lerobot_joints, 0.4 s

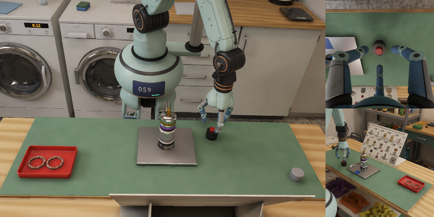R joints -31 28 111 -7 36 -23, 379 239 81, 0 -1 -100, 50 86 -1, 60, tips 0 -38 147, 33 19 146, -33 19 147. Torso joints 280. Base. Camera 1176 -7 764, -79 5 -62, 3 100 5
{"j1.pos": -31.2, "j2.pos": 27.7, "j3.pos": 110.8, "j4.pos": -7.3, "j5.pos": 35.7, "j6.pos": -22.9, "grip.pos": 42, "thumb_x.pos": 0.0, "thumb_y.pos": -37.7, "thumb_z.pos": 146.6, "index_x.pos": 33.1, "index_y.pos": 19.4, "index_z.pos": 146.4, "middle_x.pos": -32.6, "middle_y.pos": 18.7, "middle_z.pos": 146.5, "t1.pos": 280.0, "forward.pos": 0.0, "left.pos": 0.0, "turn_left.pos": 0.0}

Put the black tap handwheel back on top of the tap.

{"j1.pos": -30.9, "j2.pos": 30.0, "j3.pos": 111.2, "j4.pos": -7.7, "j5.pos": 33.0, "j6.pos": -22.6, "grip.pos": 42, "thumb_x.pos": 0.0, "thumb_y.pos": -37.7, "thumb_z.pos": 146.6, "index_x.pos": 33.3, "index_y.pos": 19.3, "index_z.pos": 146.3, "middle_x.pos": -33.3, "middle_y.pos": 18.8, "middle_z.pos": 147.1, "t1.pos": 280.0, "forward.pos": -0.1, "left.pos": 0.0, "turn_left.pos": 0.0}
